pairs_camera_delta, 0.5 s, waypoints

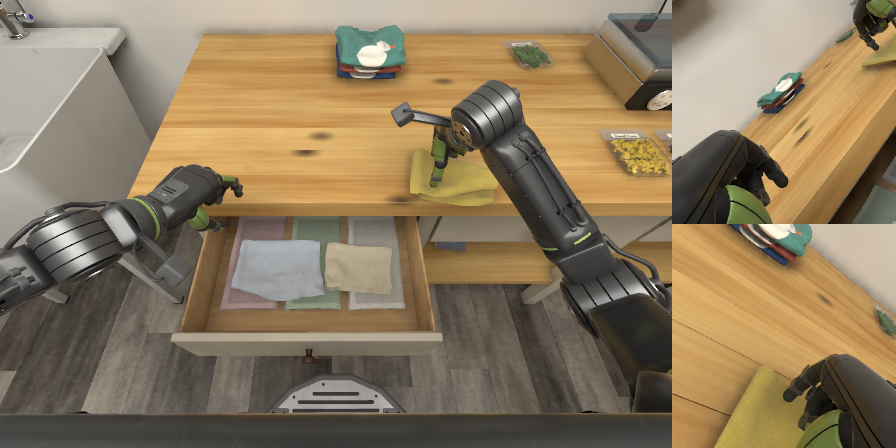R 194 -115 617, 1 56 83, 19 -81 55, 44, tips 15 6 124, 15 87 125, 7 44 74, -10 40 66, -21 39 60. L -180 -28 530, 19 19 96, -42 90 -9, 26, tips 15 -18 124, 15 -75 125, 6 -43 74, -10 -40 66, -21 -39 60. Base. Head 0 56. Camera 1327, 0 -55 -83

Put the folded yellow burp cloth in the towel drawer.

R: position x=-1 y=+11 z=+17 rotation rx=+0.4 ry=-0.1 rz=-0.2 thumb thumb_x=+0 thumb_y=+0 thumb_z=+0 index index_x=+0 index_y=+0 index_z=+0 middle middle_x=+0 middle_y=+0 middle_z=+0 ring ring_x=+0 ring_y=+0 ring_z=+0 little little_x=+0 little_y=+0 little_z=+0 | L: position x=+0 y=+0 z=+0 thumb thumb_x=+0 thumb_y=-1 thumb_z=+0 index index_x=+0 index_y=+0 index_z=+0 middle middle_x=+0 middle_y=+0 middle_z=+0 ring ring_x=+0 ring_y=+0 ring_z=+0 little little_x=+0 little_y=+0 little_z=+0 | head pan=+0.1 tilt=+0.0
